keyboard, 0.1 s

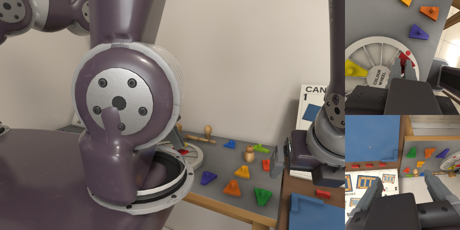R 241 225 344, 18 76 62, -96 1 27, 94. L 15 303 647, 43 88 -22, -34 -7 -94, 12. Base. Camera 383, -1 29 96, 100 2 0

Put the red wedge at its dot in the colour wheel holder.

L> d3 f6 s1 e1 x12
